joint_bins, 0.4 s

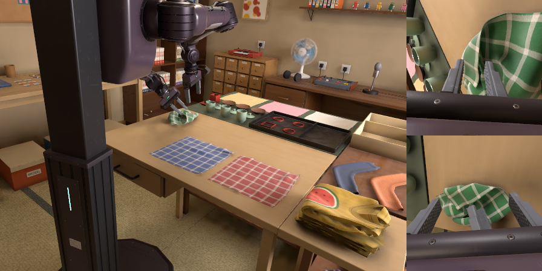R joints 94 12 -115 70 -65 1 65, 600 -78 933, 20 -5 -98, -98 8 -20, 100. L joints 76 20 -122 64 -5 12 -8, 625 -10 839, 33 -64 -69, -32 61 -72, 30. Torso joints 798. Base. Camera -730 -610 1332, 87 30 -39, 35 -93 6

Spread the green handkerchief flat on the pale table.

128 128 128 128 128 128 128 233 119 114 129 107 129 136 125 70 128 128 128 128
